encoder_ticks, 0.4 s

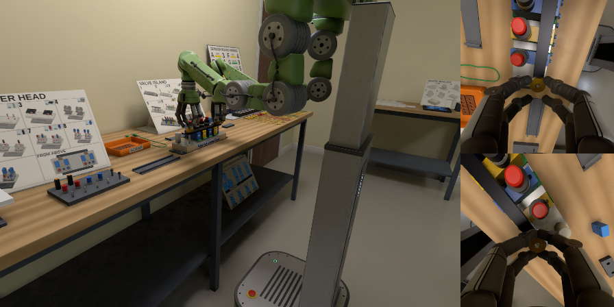R joints -13 -4 69 51 112 157 160, 516 -102 101, 0 0 -100, 81 -58 0, 0, tips 19 -5 146, 18 6 146, -18 6 145, -18 -6 146. L joints -11 -8 82 40 117 151 134, 516 116 121, 0 0 -100, -99 -12 0, 17, tips 18 16 147, 18 -17 147, -18 -16 146, -18 16 146. Torso joints 722. Base. Camera -240 965 397, 50 -80 -34, -84 -55 4
1905,2000,2831,2633,3325,3832,3873,0,19,-5,146,18,6,146,-18,6,145,-18,-6,146,1927,1960,2982,2500,3378,3770,3576,17,18,16,147,18,-17,147,-18,-16,146,-18,16,146,722,0,0,2048

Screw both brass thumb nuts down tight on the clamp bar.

1904,2003,2828,2633,3326,3831,3875,0,18,4,141,18,-9,139,-18,-6,139,-18,8,139,1929,1978,2883,2597,3353,3803,3861,3,18,9,147,18,-9,147,-18,-9,146,-18,11,146,722,0,0,2048
